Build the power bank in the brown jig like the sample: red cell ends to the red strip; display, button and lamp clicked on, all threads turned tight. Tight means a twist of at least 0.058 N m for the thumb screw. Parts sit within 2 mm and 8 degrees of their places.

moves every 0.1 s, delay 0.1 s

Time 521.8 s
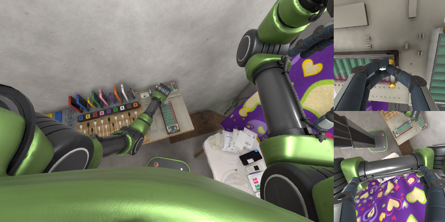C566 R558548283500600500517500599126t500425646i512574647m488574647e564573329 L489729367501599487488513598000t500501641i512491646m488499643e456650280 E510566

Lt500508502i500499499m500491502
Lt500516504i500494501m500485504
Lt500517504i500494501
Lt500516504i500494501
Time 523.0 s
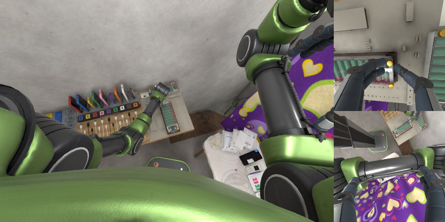C566 R558548283500600500517500599126t500425646i512574647m488574647e564573328 L488727367500599487488513598016t500517646i512484647m488484646e456650279 E510566

hold
hold
hold
hold
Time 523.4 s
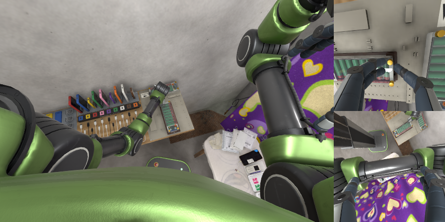C566 R558548283500600500517500599126t500425646i512574647m488574647e564573328 L488726367500599487488513598016t500517646i512484647m488485646e456650279 E510566

hold
hold
L500499499
hold
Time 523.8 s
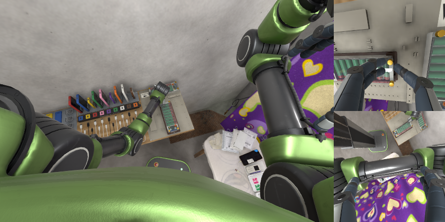C566 R558548283500600500517500599126t500425646i512574647m488574647e564573328 L488726367500599487488513598016t500517646i512484647m488485646e456650279 E510566

hold
hold
hold
hold
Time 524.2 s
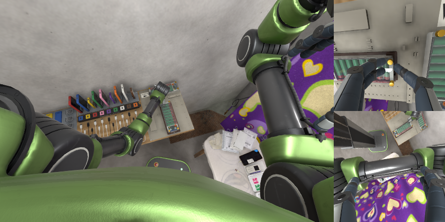C566 R558548283500600500517500599126t500425646i512574647m488574647e564573328 L488726367500599487488513598016t500517646i512484647m488485646e456650279 E510566

hold
hold
hold
hold
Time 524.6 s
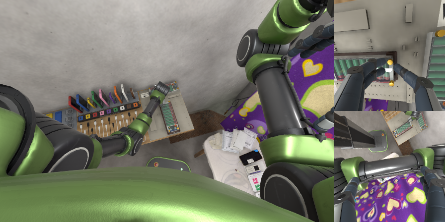C566 R558548283500600500517500599126t500425646i512574647m488574647e564573328 L488726367500599487488513598016t500517646i512484647m488485646e456650279 E510566

hold
hold
hold
hold
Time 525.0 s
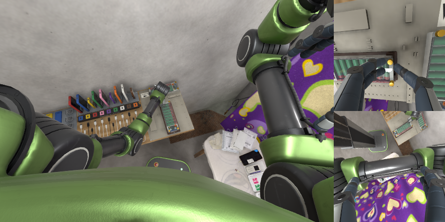C566 R558548283500600500517500599126t500425646i512574647m488574647e564573328 L488726367500599487488513598016t500517646i512484647m488485646e456650279 E510566

hold
hold
hold
hold
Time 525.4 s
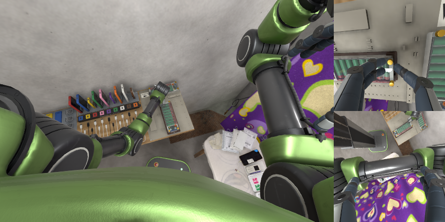C566 R558548283500600500517500599126t500425646i512574647m488574647e564573328 L488726367500599487488513598016t500517646i512484647m488485646e456650279 E510566

hold
hold
hold
hold
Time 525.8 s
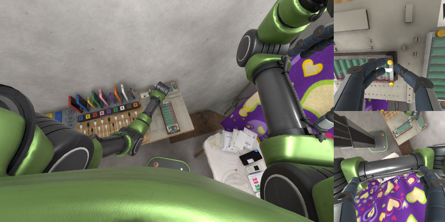C566 R558548283500600500517500599126t500425646i512574647m488574647e564573328 L488726367500599487488513598016t500517646i512484647m488485646e456650279 E510566

hold
hold
hold
hold
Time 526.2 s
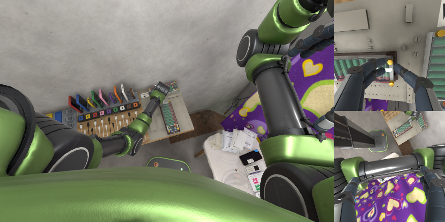C566 R558548283500600500517500599126t500425646i512574647m488574647e564573328 L488726367500599487488513598016t500517646i512484647m488485646e456650279 E510566

hold
hold
hold
hold
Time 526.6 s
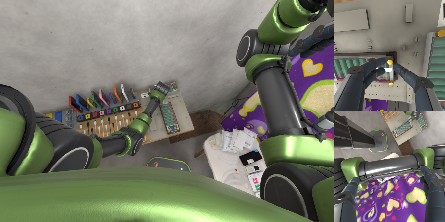C566 R558548283500600500517500599126t500425646i512574647m488574647e564573328 L488726367500599487488513598016t500517646i512484647m488485646e456650279 E510566

L508498501500492500500
L517496505501483500500
L531494509501470501500
L538493512501463501500
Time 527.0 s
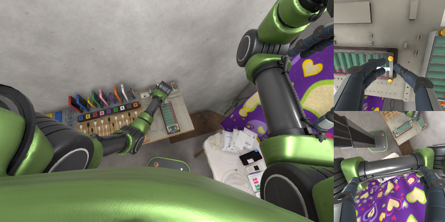C566 R558548283500600500517500599126t500425646i512574647m488574647e564573329 L495725369503599488467513593016t500517646i512484647m488485646e459649283 E510566

L534495511500466501500
L524497508500476500500
L512499504500487500500
hold
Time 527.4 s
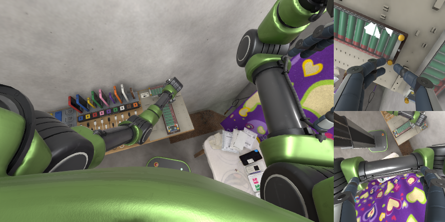C566 R558548283500600500517500599126t500425646i512574647m488574647e563573328 L502724372505599489443512581016t500517646i512484647m488485646e466644291 E510566

L501499499
hold
hold
hold
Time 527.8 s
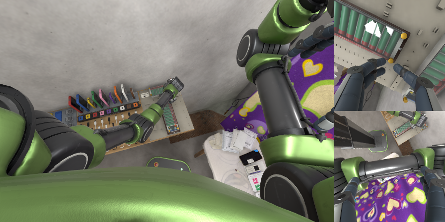C566 R558548283500600500517500599126t500425646i512574647m488574647e564573329 L503724372506599489442512581016t500517646i512484647m488485646e467643292 E510566

hold
hold
L498504499500500499500
L498508499
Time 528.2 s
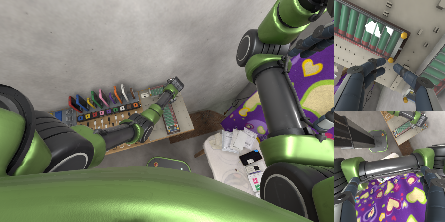C566 R558548283500600500517500599126t500425646i512574647m488574647e564573328 L503724372506599489442512581016t500517646i512484647m488485646e467643292 E510566

L498511499
L499510500
L499507500
hold
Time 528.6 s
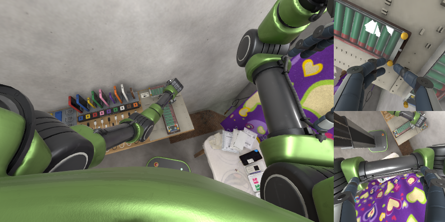C566 R558548283500600500517500599126t500425646i512574647m488574647e564573328 L503728372506599489442513581016t500517646i512484647m488485646e468642293 E510566

hold
hold
L499500498t500497500i500502500m500502500
L499501499t500494500i500505500m500505500
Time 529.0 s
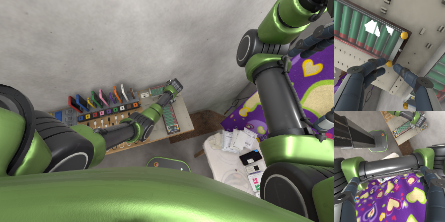C566 R558548283500600500517500599126t500425646i512574647m488574647e564573328 L502729372506599489442513581013t500516646i512485647m488486647e468642293 E510566

Lt500494500
Lt500494500i500505500m500505500
L500501499t500499500i500501500m500505500
Lm500505500
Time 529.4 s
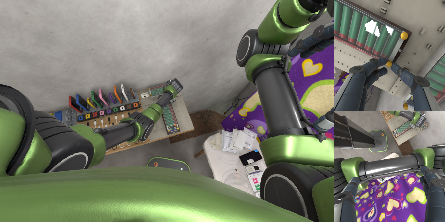C566 R558548283500600500517500599126t500425646i512574647m488574647e564573329 L502729372506599489442513581006t500512646i512487647m488491647e468642294 E510566

Li500500499m500505500
L499501499501501500500t500488495i500508497m500505497
L500500499501510500500t500480490i500515494m500510494
L500500498501521500500t500475486i500521491m500514491
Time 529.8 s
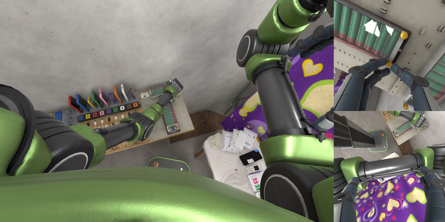C566 R558548283500600500517500599126t500425646i512574647m488574647e564573328 L503729372506599489445512582000t500509645i512487646m488498644e468643293 E510566

L500500497500529500500t500478488m500511494
L500500497500532500500
L500500497501532500500t500480489i500522491
L500500497501532500500
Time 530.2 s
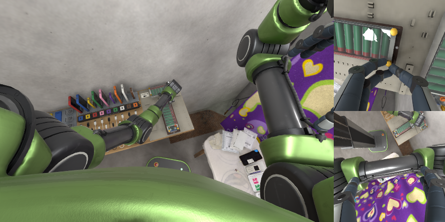C566 R558548283500600500517500599126t500425646i512574647m488574647e564573328 L503729372502599487476513596000t500507644i512487646m488501642e465644290 E510566

L500500497501533500500
L499500497500533500500
L499500497500533500500
L498500497500531500500
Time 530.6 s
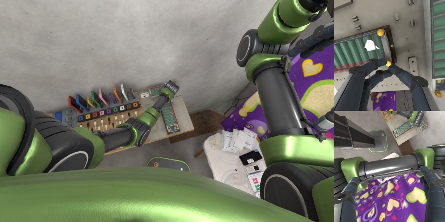C566 R558548283500600500517500599126t500425646i512574647m488574647e564573328 L503729371497599488514513598000t500507644i512487647m488501642e463646288 E510566

L498500497500522500500
hold
hold
hold
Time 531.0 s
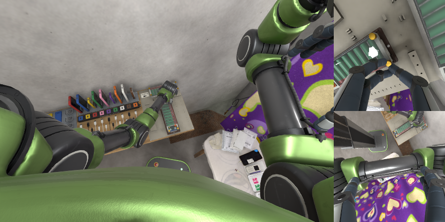C566 R558548283500600500517500599126t500425646i512574647m488574647e564573328 L503729371495599488532513594000t500507644i512487647m488501642e462646287 E510566

hold
L499499499
hold
Lt500481489i500523489
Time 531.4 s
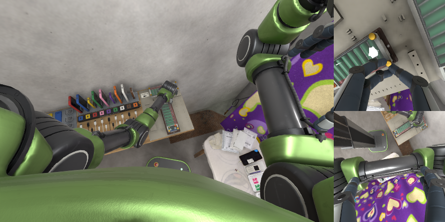C566 R558548283500600500517500599126t500425646i512574647m488574647e564573328 L503729371495599488532513594000t500507644i512487647m488501642e462646287 E510566

hold
hold
L499499499
hold
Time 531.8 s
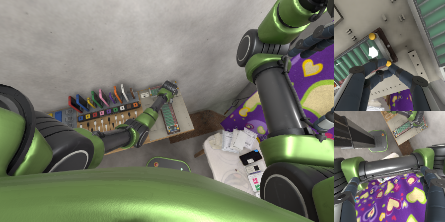C566 R558548283500600500517500599126t500425646i512574647m488574647e564573328 L503729371495599488532513594000t500507644i512487647m488501642e462646287 E510566

hold
Lt500482489m500507496
Lt500490495i500513495m500503498
Lt500500499i500501500m500499500
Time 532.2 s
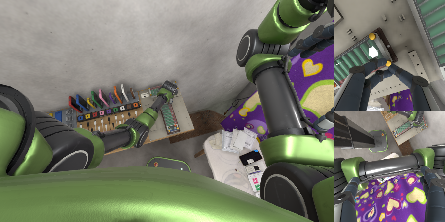C566 R558548283500600500517500599126t500425646i512574647m488574647e564573328 L503729371495599488532513594000t500508644i512487647m488501642e462646287 E510566

Lt500502500i500499500m500498500
Lt500503500i500497500m500497500
Lt500503500i500497500m500496500
Lt500505500i500496499m500491501
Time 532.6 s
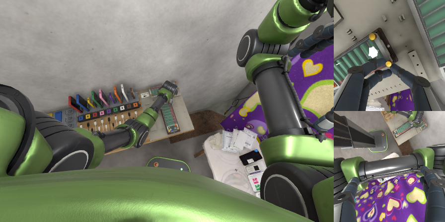C566 R558548283500600500517500599126t500425646i512574647m488574647e564573328 L503729371495599488532513594003t500511644i512484647m488498642e462646287 E510566

Lt500505501i500498500m500490503
Lt500504501i500502500m500490504
hold
L499497498m500496502
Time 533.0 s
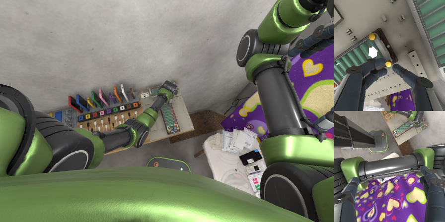C566 R558548283500600500517500599126t500425646i512574647m488574647e564573328 L503729371495599488532513594014t500516645i512484647m488487646e462646287 E510566

L499494498
L499491498500501500500
L499490499m500499500
hold
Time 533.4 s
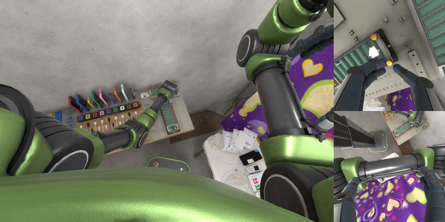C566 R558548283500600500517500599126t500425646i512574647m488574647e564573328 L503726371495599488533513594014t500516645i512485647m488485647e461647286 E510566

hold
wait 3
L500499500501498500500
L500500501501490500500
L500501502501480499500
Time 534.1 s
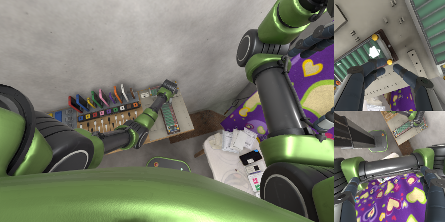C566 R558548283500600500517500599126t500425646i512574647m488574647e564573328 L503726371495599489532513594014t500516645i512485647m488485647e461647286 E510566

L499501502501467499500
L498500503501457500500
L498501503501451500500
L498503502501449500500
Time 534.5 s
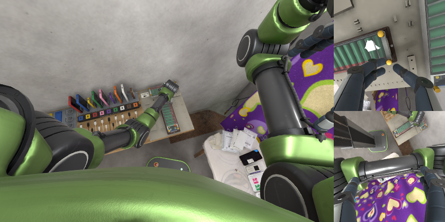C566 R558548283500600500517500599126t500425646i512574647m488574647e564573328 L503726372500599488494512599014t500516645i512485647m488485647e464646288 E510566

L498505500500455500500
L499505500500463500500
L499503499499477500500
hold
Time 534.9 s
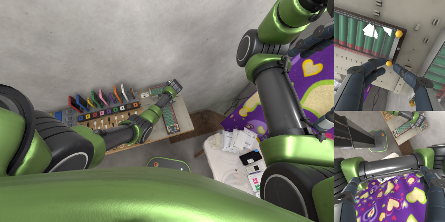C566 R558548283500600500517500599126t500425646i512574647m488574647e564573328 L503728372506599490447512584014t500516645i512485647m488485647e467643293 E510566

hold
hold
hold
L499500499t500496500i500505500m500505500
L499501498
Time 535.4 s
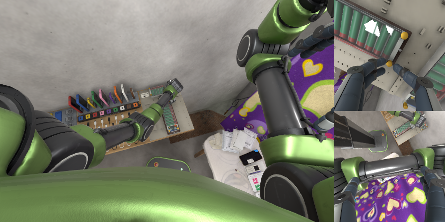C566 R558548283500600500517500599126t500425646i512574647m488574647e564573328 L503728372506599489442513580014t500516645i512485647m488485647e468642293 E510566

Lt500496500i500506500m500505500
Lt500496500i500501500m500505500
L499501499t500501500m500505500
Li500500499m500505500
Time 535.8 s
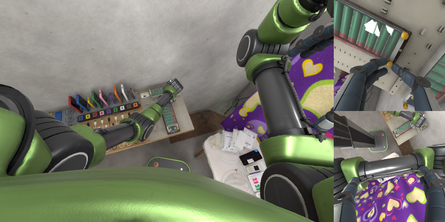C566 R558548283500600500517500599126t500425646i512574647m488574647e564573329 L502729372506599489442513580006t500512646i512487647m488492647e468642293 E510566

Lt500494498i500506498m500503498
L499500499501502500500t500485493i500513495m500509495
L500500499501511501500t500478489i500520492m500514492
L500500498501521501500t500478488i500521491m500513493
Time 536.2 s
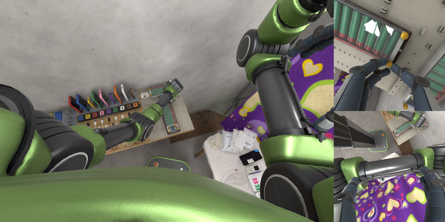C566 R558548283500600500517500599126t500425646i512574647m488574647e564573328 L502729372506599489443512581000t500510644i512488647m488499644e467643293 E510566

L501500498500529500500t500480489i500522490m500509495
L500500497500532500500t500481490
L500500497501533500500
L500500497501533500500
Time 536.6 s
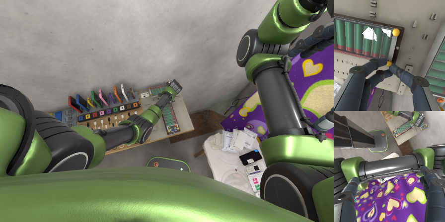C566 R558548283500600500517500599126t500425646i512574647m488574647e564573328 L503729372501599488476512596000t500508644i512488647m488502642e465645290 E510566

L500500497501532500500
L499500497500532500500
L498500497500533500500
L498500497500531499500
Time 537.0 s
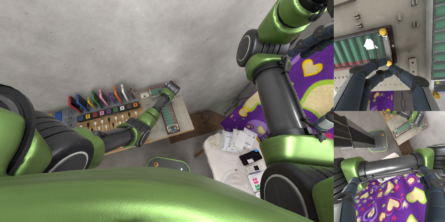C566 R558548283500600500517500599126t500425646i512574647m488574647e564573329 L503729371497599488509512599000t500508644i512487647m488502642e463646287 E510566

L498500498500522499500
L497500499500512500500
Lt500483491i500523489
hold
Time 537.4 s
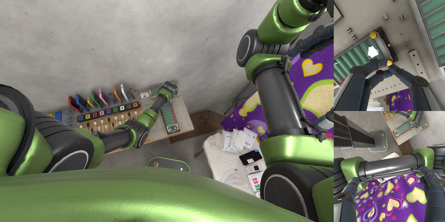C566 R558548283500600500517500599126t500425646i512574647m488574647e564573329 L503729371495599489533512594000t500507643i512488647m488502642e462647287 E510566

hold
hold
L499499499
hold
hold
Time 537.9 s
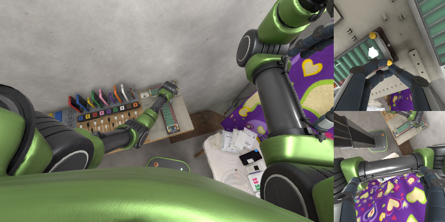C566 R558548284500600500517500599126t500425646i512574647m488574647e564573329 L504729371494599489533512594000t500507643i512488647m488502642e462647287 E510566

L498500500
L499499499
hold
hold
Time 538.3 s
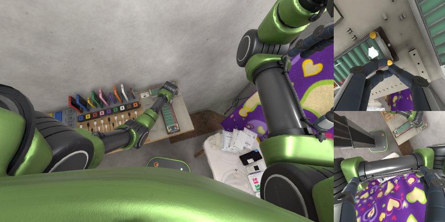C566 R558548283500600500517500599126t500425646i512574647m488574647e564573329 L504729370494599489533512594000t500506643i512489646m488501642e462647286 E510566

Lt500483490
Li500520491
L499499499m500507496
Lt500484490
